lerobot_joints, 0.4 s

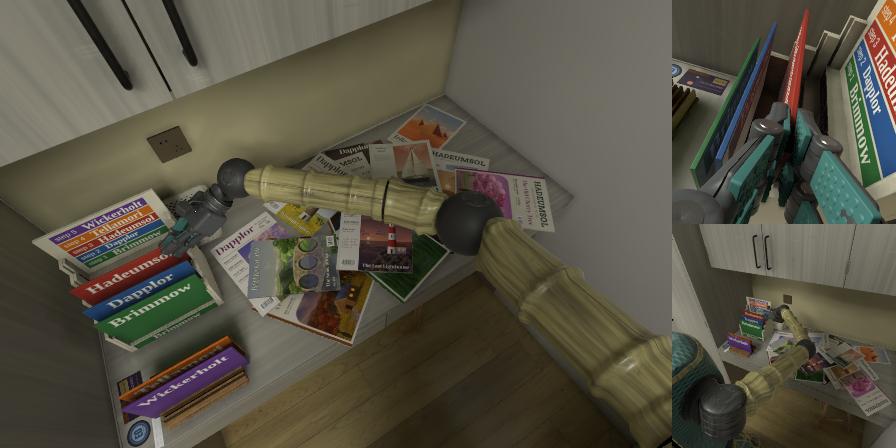R joints 73 10 101 59 123 51 -65, 908 254 216, -4 86 -50, 100 4 0, 4. Torso joints 721. Base. Camera 340 66 909, 52 -20 -83, -46 -89 -7
{"j1.pos": 72.6, "j2.pos": 9.8, "j3.pos": 101.4, "j4.pos": 58.7, "j5.pos": 122.8, "j6.pos": 51.0, "j7.pos": -65.3, "grip.pos": 4, "t1.pos": 721.5, "forward.pos": 0.0, "left.pos": 0.0, "turn_left.pos": 0.0}

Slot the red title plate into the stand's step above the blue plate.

{"j1.pos": 72.6, "j2.pos": 9.7, "j3.pos": 101.3, "j4.pos": 58.6, "j5.pos": 122.8, "j6.pos": 51.0, "j7.pos": -65.3, "grip.pos": 13, "t1.pos": 721.6, "forward.pos": -0.1, "left.pos": 0.0, "turn_left.pos": 0.0}
